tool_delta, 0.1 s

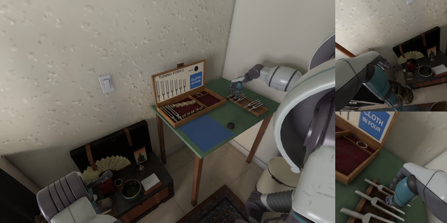R 518 712 1136, 0 100 0, -50 0 86, 13, tips 21 35 153, 23 82 155, 9 54 93. L -323 587 263, 0 100 0, 73 0 -68, 119, tips 21 13 152, 30 -130 154, 6 -130 154. Base. Camera 748, -3 61 79, 100 5 0

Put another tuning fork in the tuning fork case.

R500502502500500500501t500501500i500500500m500500500 L500500500 B500500500
